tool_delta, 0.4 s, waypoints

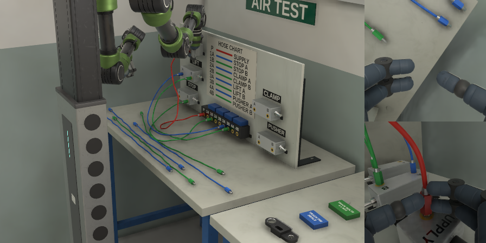R 10 610 2554, -32 71 63, -38 -71 60, 3, tips 0 -9 126, 12 10 131, -12 12 132. L -300 744 2627, -7 100 6, -80 -9 60, 24, tips 0 21 130, 12 -20 131, -12 -20 131. Base. Camera 1776, 0 35 94, 100 1 0

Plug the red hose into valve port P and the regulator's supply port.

R484501498500499500497t500514490i500486491m500484490 L500500500500500500499t500500500i500500500m500500500 B500500500
